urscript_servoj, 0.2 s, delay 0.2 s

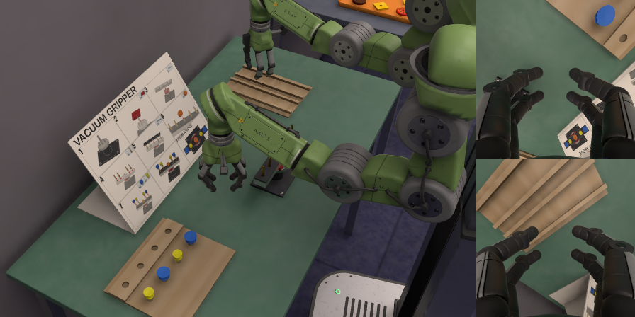R joints 25 5 65 32 135 127 -19, 526 -409 130, 0 0 -100, -61 79 0, 43, tips 18 -30 146, 18 29 146, -18 30 146, -18 -29 146. L joints -15 -12 73 47 52 -137 -94, 498 83 134, -1 -1 -100, 95 32 -1, 33, tips 18 25 146, 18 -24 147, -18 -24 147, -18 24 147. Torso joints 779. Base. Camera 227 949 1130, 18 -68 -71, -97 -26 0
servoj([0.4438, 0.0885, 1.1369, 0.5554, 2.3509, 2.2228, -0.3234]) # right
rq_move(168) # right
set_thumb([0.018, -0.030, 0.146]) # right
set_index([0.018, 0.029, 0.146]) # right
set_middle([-0.018, 0.030, 0.146]) # right
set_ring([-0.018, -0.029, 0.146]) # right
servoj([-0.2620, -0.2079, 1.2704, 0.8120, 0.9161, -2.3976, -1.6472]) # left
rq_move(188) # left
set_thumb([0.018, 0.025, 0.146]) # left
set_index([0.018, -0.024, 0.147]) # left
set_middle([-0.018, -0.024, 0.147]) # left
set_ring([-0.018, 0.024, 0.147]) # left
set_torso([0.779])
set_base([0.000, 0.000, 0.0000])

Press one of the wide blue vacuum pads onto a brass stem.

rq_move(169) # right
set_middle([-0.018, 0.029, 0.146]) # right
servoj([-0.0768, -0.0591, 1.0383, 0.8512, 0.8540, -2.3130, -2.1539]) # left
rq_move(189) # left
set_base([0.000, 0.000, -0.0002])
